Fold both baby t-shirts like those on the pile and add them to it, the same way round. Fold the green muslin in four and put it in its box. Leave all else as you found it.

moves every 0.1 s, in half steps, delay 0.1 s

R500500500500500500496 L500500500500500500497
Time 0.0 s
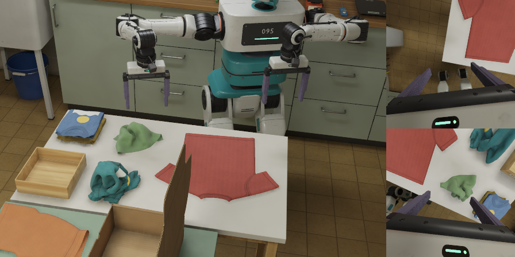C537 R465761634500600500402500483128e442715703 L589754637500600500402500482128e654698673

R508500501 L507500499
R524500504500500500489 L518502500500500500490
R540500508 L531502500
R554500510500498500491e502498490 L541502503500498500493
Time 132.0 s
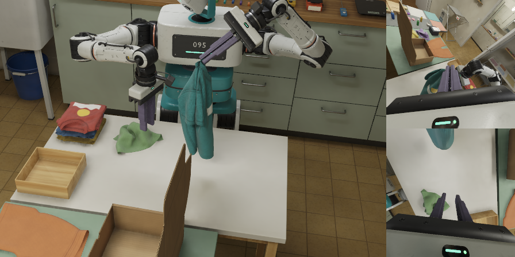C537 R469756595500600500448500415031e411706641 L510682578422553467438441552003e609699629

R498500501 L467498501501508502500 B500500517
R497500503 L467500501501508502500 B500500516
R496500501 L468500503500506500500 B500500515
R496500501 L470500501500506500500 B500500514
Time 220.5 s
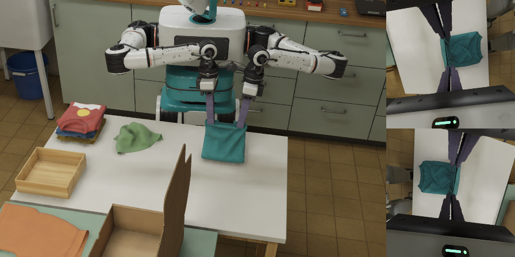C537 R524767619509597480483481403004e443709625 L550767615485598484516518597004e630718643

R508522548504500499500 L507522546504500499500
R507528546 L507528546
R507534543504500499500 L507534543504500499500
R506536542507500499500 L506536542507500499500
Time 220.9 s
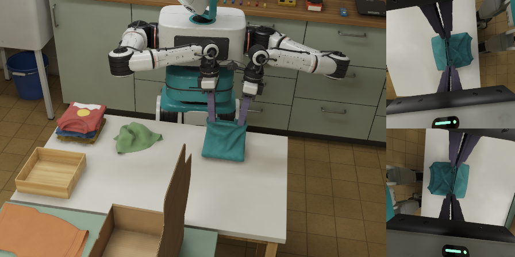C537 R526772629510598481483483403004e446711625 L551772625485598486516517597004e634720647

R505540537507500499500 L506540536507500499500
R505542532507500499500 L505544532507500499500
R504546527510500500500 L506546529509500498500e506514508
R503548526510498500500 L503546526510502497500e501512502
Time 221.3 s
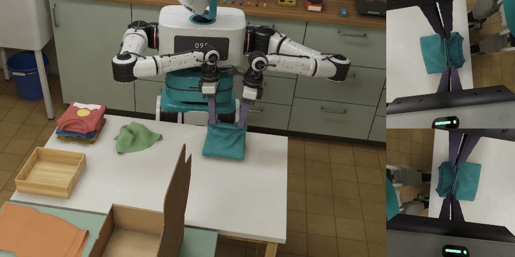C537 R527781637510599487483489402004e448716624 L553781633486599491516511598004e636724649

R502546524512498498500 L503544523512502498500
R503542523513500497500 L505542522512500498500
R503534516512500498500 L504534517512500498500
R502524512509500498500 L500524513509500498500
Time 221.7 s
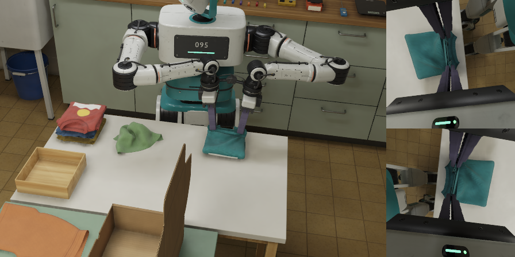C537 R528791642512599496483498401004e448723624 L554791638488599499516503599004e636728650

R501512507504500499500 L501512507504500499500
hold
hold
L500500500
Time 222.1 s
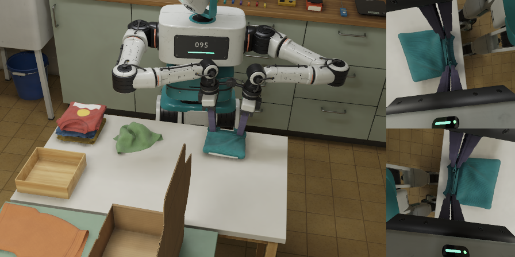C537 R528793644512599498483500401005e448726624 L554793639488599502516500599004e636729650

hold
R500500500500500500506 L500500500502500499507
R500502503503500500500 L500500503503500500500
R499502508506500501514 L501500507504500499514
R500502513507498499500 L502500512507502499500
R503500516509498498503 L501500514509502498504
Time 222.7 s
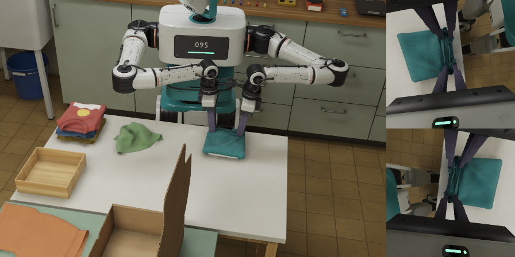C537 R528793644512599500483502401018e448726624 L554793640488599504517498599018e636729650

R504500517509500498500 L502500519509500498500
R504500520509500498500 L502500522509500498500
R503500523509500498500 L503500523510500500500
R503500523510500500500 L503500523510500500500
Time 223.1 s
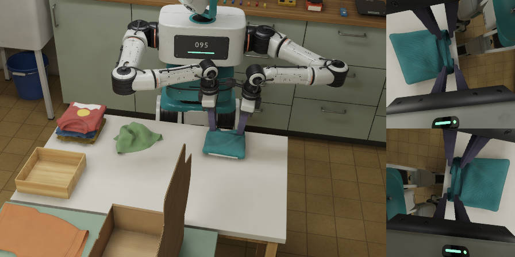C537 R529793648513599507484509402021e447728624 L554793644490599511517491598022e635730649

R504500520510500500500 L504500520509502498500
R504498515507500499503 L503498516507502499500
R502494509504500499500 L500494510504500499500
R501490507 L501490504503500500503
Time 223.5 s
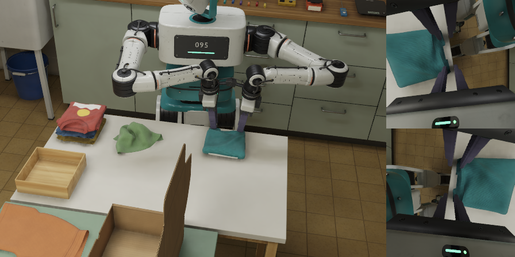C537 R529793652514598513484515402021e448730624 L555793648491598517518484597022e636730649

R499484506502498499500 L500486503503500500500
R500482503 L500482503
R500484500503500500500 L501484502
R500486500 L501486502
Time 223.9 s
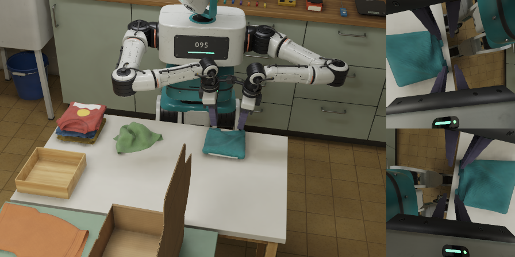C537 R530790654515598515485517403024e447729624 L555790649491598519518483597025e635729649

R500492500 L500492500
hold
L500500500502500499500
hold
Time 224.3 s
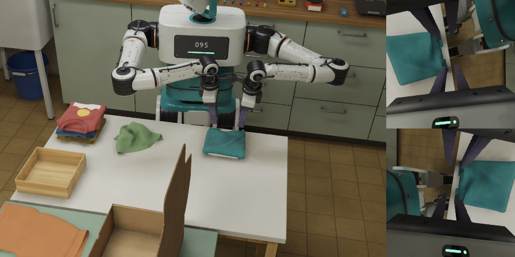C537 R530788654515598515485518403024e447728624 L555788649491598519518483597025e635728649

R500500500500500500504 L500500500500500500503
R499490493 L499490493
R497476484499500498509 L500476484501500502509
R497466474 L500466474
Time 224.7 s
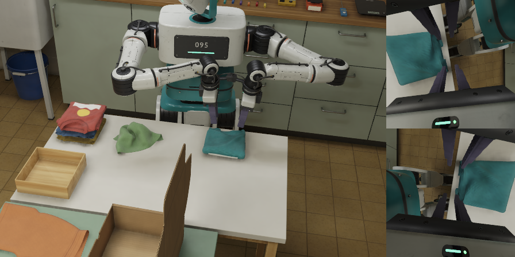C537 R530787653514598515485518403028e447728624 L555787649491598519517482597028e635728649

R495462465500500497503 L499462464500500503503
R493474454 L496474454
R491490445 L494488445
R492498437502502499500 L494498435e481494477
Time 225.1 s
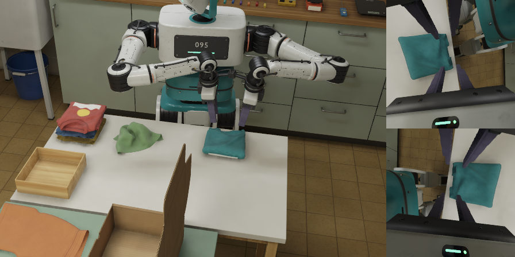C537 R528780646516598515485518403036e444725624 L555780641489597520518482597037e634725647

R490500431502502499503e481498502 L493500431500500500503
R488502429500500500500e488494502 L490502428
R490502428e496496501 L490504428500500500500
R491506432500500500500e500502500 L491506432
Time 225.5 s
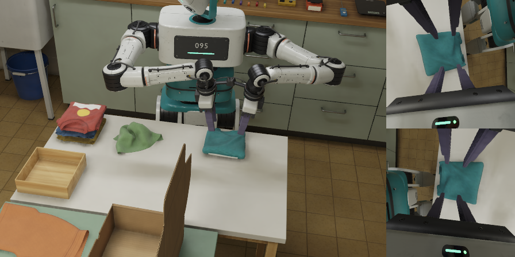C537 R526780631517597516485519403039e440725625 L553780626489597521518482597040e629724641

R490506438e500504500 L490506438500498500500
R492512452e500504500 L493512451
R495520463 L495520463499500498500
R498528476500500500500 L497530477
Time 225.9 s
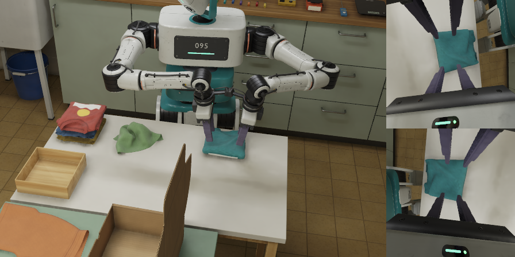C537 R524782618517597517485519403039e440726625 L551782613489597522517480597040e623725636

R499532486 L497530484
R499522493 L499520493
hold
L500500500
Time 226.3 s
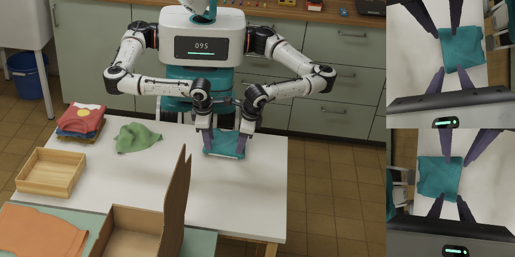C537 R523787614517597517485520403039e440729625 L550787609490597522517480596040e621728635

hold
hold
R500508500 L500508500
R499516498 L499516498
R499520498 L500520497
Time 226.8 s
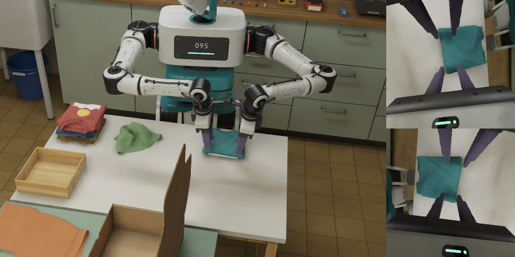C537 R523788614517597517485519403039e440729625 L550788609490597521517481597040e621728635

R499520498 L500520497
R500520500 L500522500
R500518500 L500520500
R502512499 L500512500
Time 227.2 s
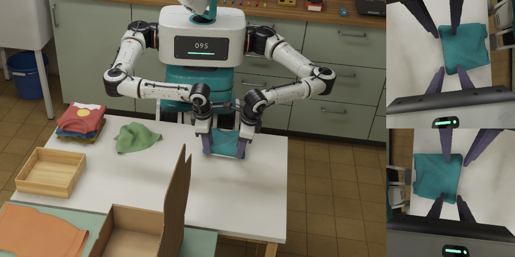C537 R523792614517597517485519403039e440731625 L550793609490597521517481597040e621730635

L500504500
R500500500
hold
hold
R500506500 L498506501
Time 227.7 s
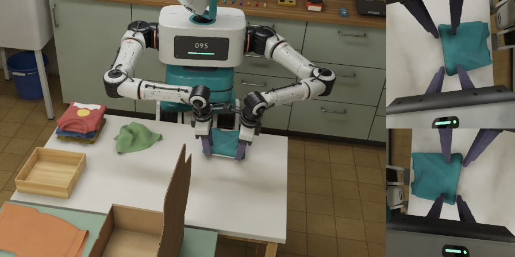C537 R523794614517597517485519403039e440732625 L550794609490597521517481597040e621731635

R501510502 L498510501
R501510502 L498510501
R501508502 L498508501
hold
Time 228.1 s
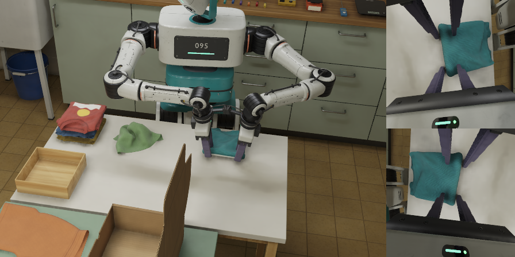C537 R523796614517597517485519403039e440733625 L550796609490597521517481597040e620731635

R501502502
R501502502 L500502500
hold
R500502500500500500503 L501504502
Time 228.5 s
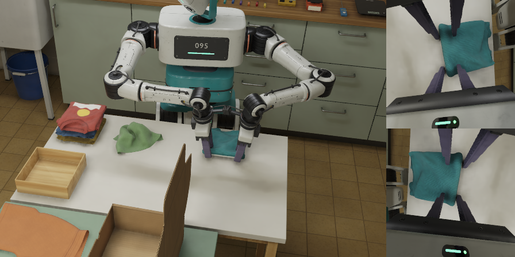C537 R523796614517597517485519403039e441733625 L550796609490597521517481597040e620732635

R500504500500500500496 L500504500500500500496
hold
R501504502 L500502500
L501504502
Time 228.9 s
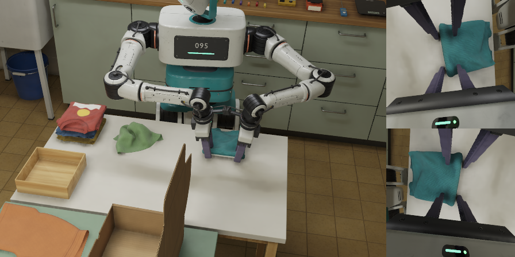C537 R523797614517597517485519403039e441733625 L550797609490597521517481597036e620732635

R500502500500500500490 L500504500500500500493
R501504502500500500490 L500504503
R501504502500500500497 L500504503500500500491
R501504504 L500504503
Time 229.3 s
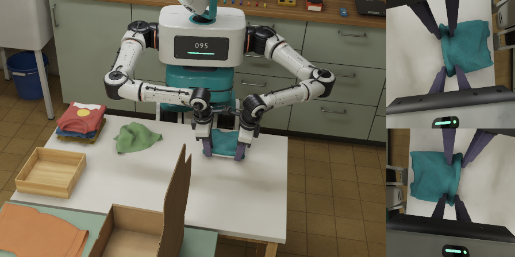C537 R524797614517597517485519403026e441734625 L550797610490597522518480596022e620732635

R501504504500500500490 L501504502498500501495
R501504504500500500490 L503504503
R501506504500500500490 L501504504500500500492
R501506504 L501504504
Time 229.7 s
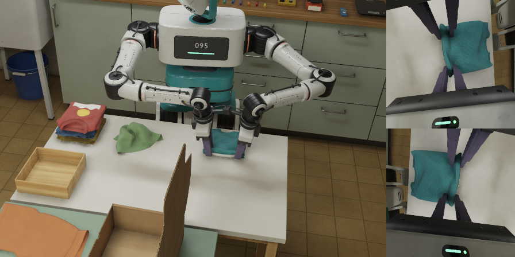C537 R524797615517597516485519403026e441734625 L550797611490597521518481597011e621732636

R501506504 L501504504500500500495
R501506507500500500490
R501506504500500500492 L501506504
R500506503500500500493 L501504504
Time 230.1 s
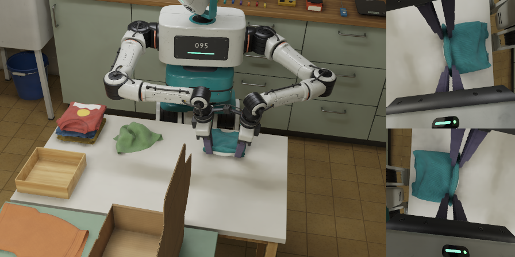C537 R524797616517597516485519403010e440734626 L550797611490597521518481597009e621732636

R500506503500500500495 L502504506
R500506503 L502504506
R498506504 L502506506
hold
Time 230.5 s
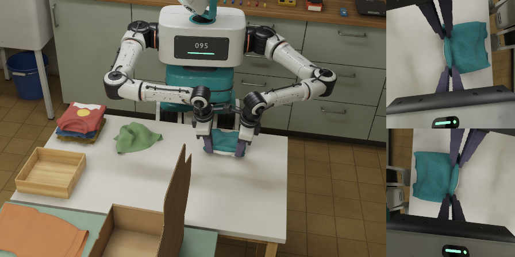C537 R524797617518597516485519403008e440734626 L550796612490597521518481597009e622732636

hold
hold
R498506501
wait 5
R497496503 L502494506
R498486504500500503500 L504482507500500500500
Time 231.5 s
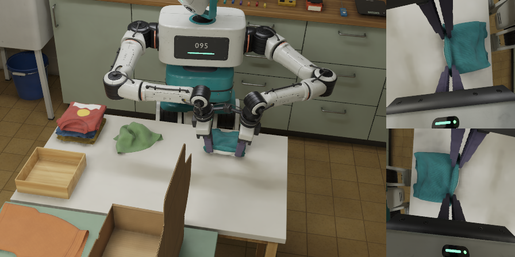C537 R524796617518597516485519403007e440734626 L550796612489597521517481597009e622732636

R499472506497500503500 L502470509497500500500
R501458507494500502500 L502460509496500501500
R498448504494500502500 L501450507496500501500
R498446501494498502500 L501446504494498499500
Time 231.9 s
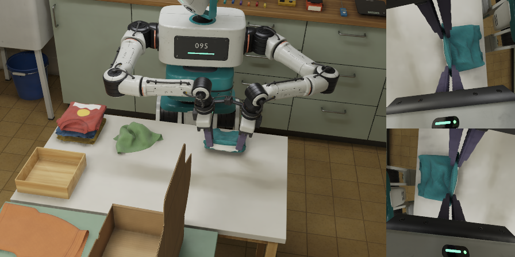C537 R524789618516598513485516402007e440731625 L551789614489598518517484597008e624730637

R497444500494498502500 L498444501493496501500
R497444497493498501500 L499442498493498501500
R496444495493498501500 L497444497493498501500
R495444494491498502500 L496446498493496501500
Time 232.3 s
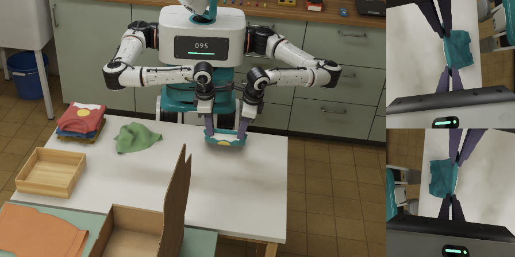C537 R524777618515599508486510402007e441724625 L551776614488599513516489598008e625725638

R495446494491496502500e501460502 L496448498493494501500e500470500
R494450492493494501500e500462503 L495448497493494501500e500468500
R490450488496490501500 L491450495493492501500
R486452483496488501500 L485452491496488501500
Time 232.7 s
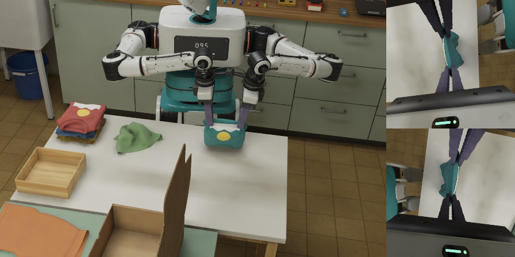C537 R522765616514599503489504401007e441716625 L549765614487599506511495599008e625718638

R481454477494486499500 L481454487496486501500
R477454472494486499500 L477454485494484499500
R475456469494486499500 L475456485494484499500
R473458468493486501500 L473458483494486499500
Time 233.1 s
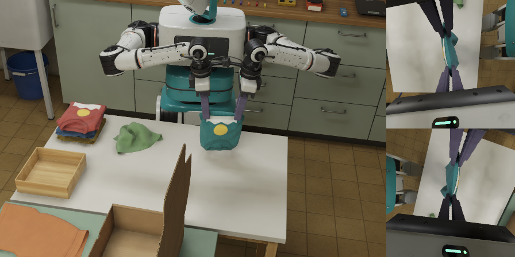C537 R518755611514599501500501400007e439711626 L545754611487599501500499600008e621713636

R472462466493486501500 L472462482496486501500
R471466464494486499500 L472466482496486501500
R472470463494484499500e486472509 L472468479494484499500
R472472463494482499500e486462511 L471472477494480499500
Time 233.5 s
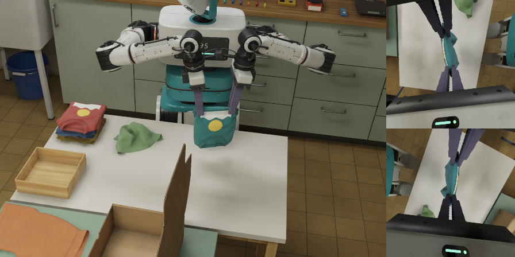C537 R512747604514599498511497401007e436707627 L539746607486599496489503599008e615708632

R473472460494482499500 L468474477494480499500
R471474459494482499500 L467476475494480499500
R470476457494482499500 L466476474496480498500
R469480456494482499500 L464478475496480498500
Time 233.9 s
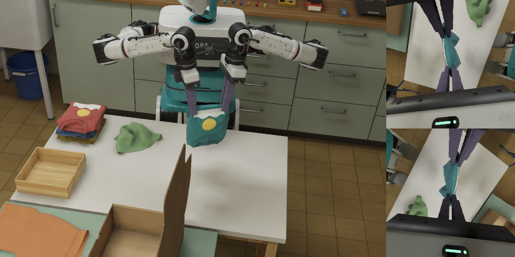C537 R506740595515599496524493403007e434702629 L532740602488599490474507596008e607702629

R470482454494480499500 L464482475494480499500
R470484457496480498500 L464484472494480499500e462474495
R472486456496480498500 L464486472493480498500
R470488454493480498500 L463488474495478497500
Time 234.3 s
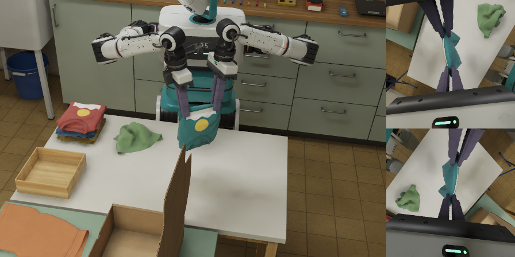C537 R499737586516599496538490408007e433702629 L524736596491599485460510591008e598697627

R470488454493478498500 L460488473496478498500
R469490456495478497500 L460490473496478498500
R473492458495480497500 L462492472493480498500
R475494461496482498500 L466492474493482498500
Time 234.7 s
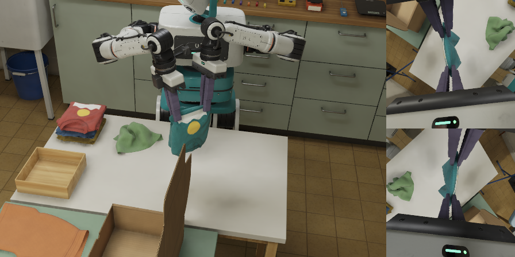C537 R492734576520598495552485416007e433701629 L515734590496598481446514583008e586693626

R479494468494486499500 L474496480496486498500
R484496477496490501500 L480498485497488500500
R493498488497494500500 L488498492
hold
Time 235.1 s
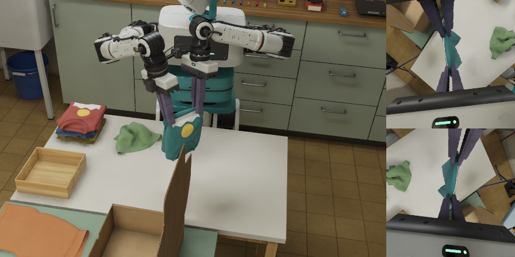C537 R488733570521598495560483422007e435701629 L509733586500598478438517577008e577691626

R500500500
hold
hold
hold
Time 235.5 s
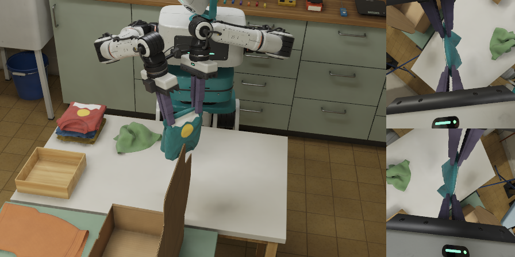C537 R488733570521598494560482422007e435701629 L509733586499598478438517577008e576691626

hold
hold
hold
B500500499
B500500493
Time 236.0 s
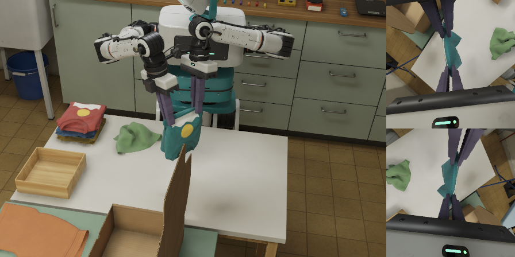C537 R488733570521598494560482422007e435701629 L509733586499598478438517577008e576691626

B500500483
B500500472
R497500500 L497500503 B500500461
B500500452
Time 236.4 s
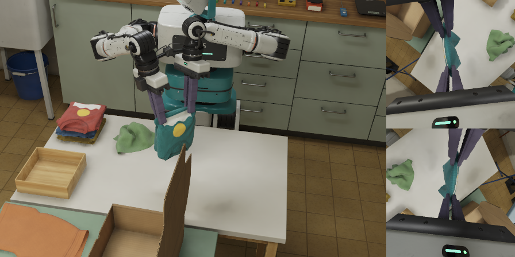C537 R479733572520598493555483418007e431701633 L501733587498598478443517581008e572691623

B500500443
R498500501 B500500436
L497500500 B500500431
R498500501 B500500427
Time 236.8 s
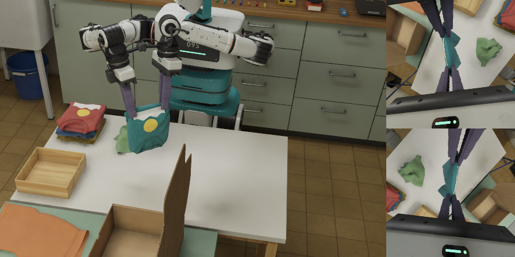C537 R454733581519598489539482410007e419701648 L479733592494598479458517589008e556691615

B500500423
R498500501 B500500422
B500500422
B500500424
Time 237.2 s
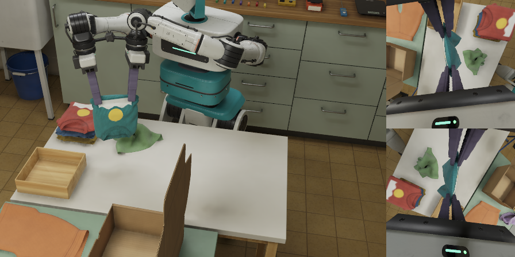C537 R425733599516598485517482403007e407701672 L452733603490598481480517597008e533691608

B500500428
B500500433
B500500439
R502500499502502499500 B500500446
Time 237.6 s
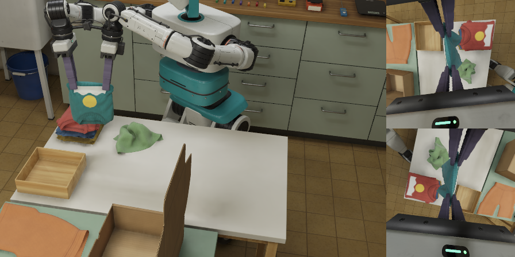C537 R403733621512598482496482402007e400701697 L430733620486598484501517599008e509691607

L502498499 B500500455
B500500465
R500498497501500502500 L502500499 B500500475
L502500499 B500500486
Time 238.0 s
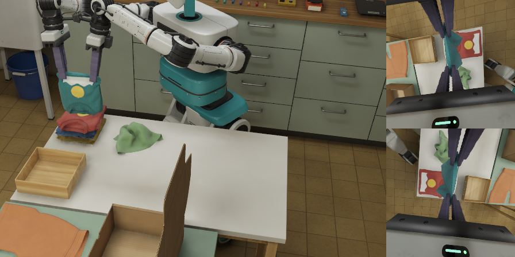C537 R392733636511598481483483403007e400701713 L419733631484598485514517598008e494691609

R503500497 L503500497
hold
hold
hold
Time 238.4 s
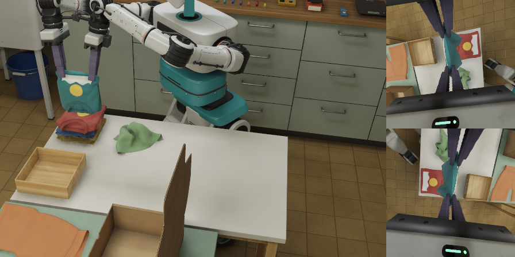C537 R391733637510598481482483403007e400701715 L418733632483598486516517597008e492691609

hold
hold
hold
hold
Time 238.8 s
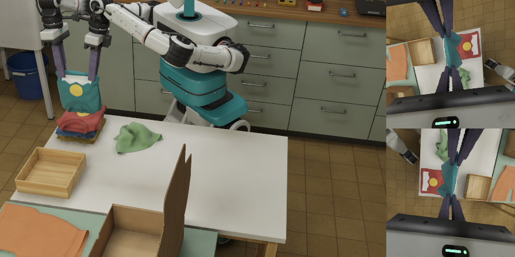C537 R391733637510598481482483403007e400701715 L418733632483598486516517597008e492691609

hold
hold
hold
hold
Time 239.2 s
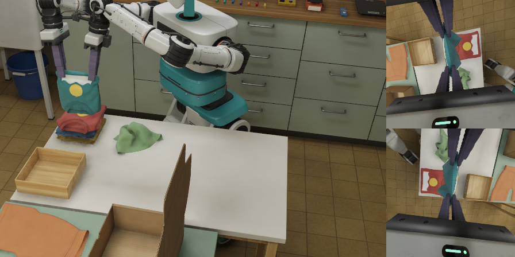C537 R391733637510598481482483403007e400701715 L418733632483598486516517597008e492691609

hold
hold
hold
hold
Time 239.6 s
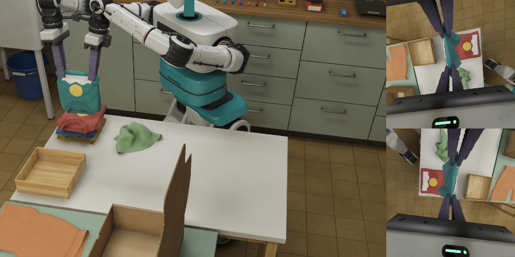C537 R391733637510598481482483403007e400701715 L418733632483598486516517597008e492691609

hold
hold
hold
hold
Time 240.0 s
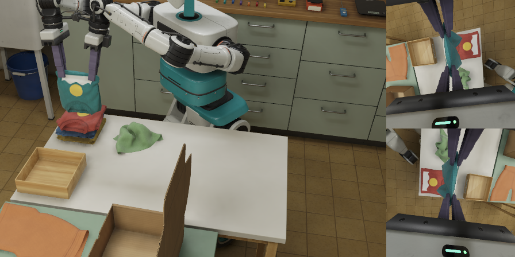C537 R391733637510598481482483403007e400701715 L418733632483598486516517597008e492691609

hold
hold
hold
hold
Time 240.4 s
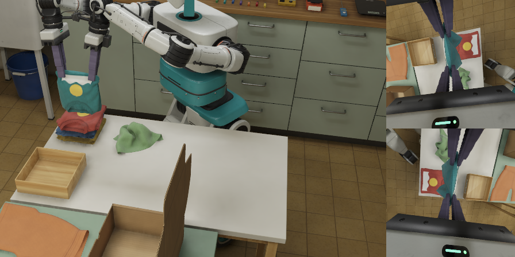C537 R391733637510598481482483403007e400701715 L418733632483598486516517597008e492691609

hold
hold
R495502494497500500500 L493502495497500500500
R488506489496500501500 L488506489496500501500
R482510484493500501500 L482510484493500501500
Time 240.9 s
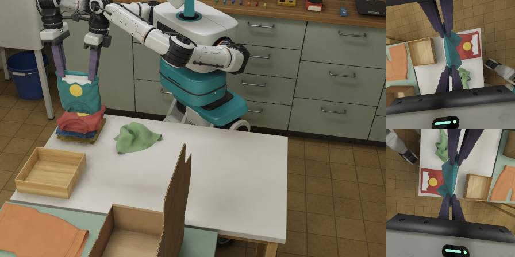C537 R391733637510598480482482403007e400701715 L417733632483597485515517597008e492691609

R479512481490502500500 L479514481490500500500
R478514479488502502500 L476516481488500502500
R481518477487500500500 L479518481487498503500
R487520477487500500500 L486522480487498503500
